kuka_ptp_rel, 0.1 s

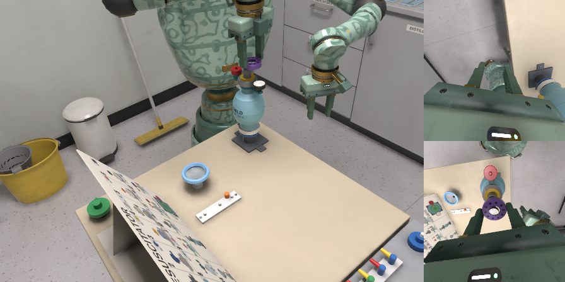R joints 112 17 -91 103 139 -110 95, 419 -21 290, 0 1 -100, -43 90 0, 51. L joints 73 35 -75 99 107 -113 -90, 483 159 103, 0 -1 -100, -13 -99 1, 41. Torso joints 317. Base. Camera 1212 -322 712, -76 16 -63, 28 95 -10

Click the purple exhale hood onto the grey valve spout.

R: PTP_REL {A1 -0.14, A2 0.49, A3 -0.12, A4 1.02, A5 -0.33, A6 0.32, A7 0.33}
R: GRIP(40.8)
L: PTP_REL {A1 -0.02, A2 0.00, A3 0.03, A4 -0.07, A5 -0.01, A6 0.02, A7 -0.09}
